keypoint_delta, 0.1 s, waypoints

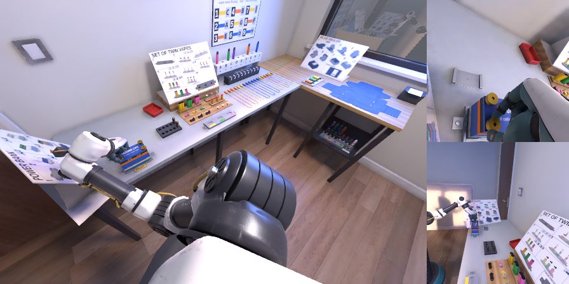R -380 547 392, 0 100 1, -22 -1 98, 6, tips 13 32 124, 17 60 125, 7 45 63, -10 43 56, -22 42 51. Base. Head -69 47. Camera 647, 3 74 67, 100 -3 0

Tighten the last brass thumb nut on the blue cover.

R500500501500500505502500493t512534484i505470485m500500500r500500500l500500500 B500500500 E502500
